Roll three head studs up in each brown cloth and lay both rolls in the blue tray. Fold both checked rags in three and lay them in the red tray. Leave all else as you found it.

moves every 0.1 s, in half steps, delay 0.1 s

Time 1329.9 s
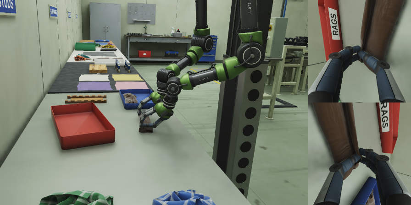C517 R484617589424562479437422498000t500495646i512505648m488505647e568529655 L489617547422562504562578511000t500505646i512493647m488494647e597529528

R518504504 L516502501
R518504504 L516504501
R516504501 L516502501
hold
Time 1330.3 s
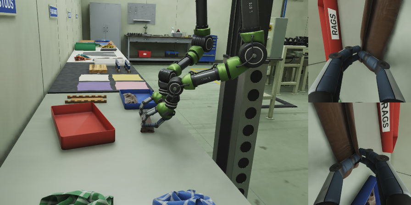C517 R486617589424562479437422498000t500495646i512505648m488505647e569528657 L492617547422562504562578511000t500505646i512493647m488494647e599529527

hold
R504504501
hold
hold
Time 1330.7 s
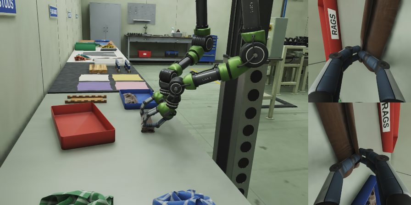C517 R487617589424562479437422498000t500495646i512505648m488505647e569528657 L493617547422562504562578511000t500505646i512494647m488494647e600528527

R504504501 L504502499
R508504503 L508504501
R511504504 L512504502
R514504502 L515502501
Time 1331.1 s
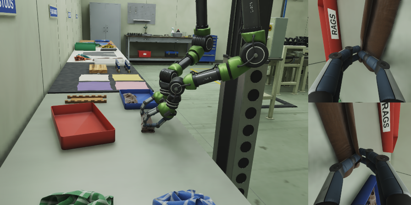C517 R488617589424562479437422498000t500495646i512505648m488505647e569528657 L493617547422562504562578511000t500505646i512494647m488494647e600528527

R514504502 L515502501
R514504502 L515502501
R514504502 L512502502
R516504503 L514504502
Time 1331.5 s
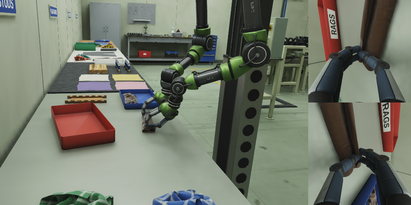C517 R490617590424562479437422498000t500495646i512505648m488505647e570528659 L495617547422562504562578511000t500505646i512494647m488494647e602528526

R514504502 L512504502
hold
hold
hold
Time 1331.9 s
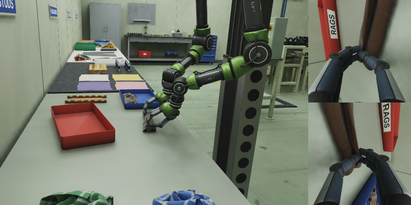C517 R491617590424562479437422498000t500495646i512505648m488505647e570528660 L497617548422562504562578511000t500505646i512493647m488494647e603528526

hold
R499504502
hold
R501504503 L504502499
R506504502 L506502500
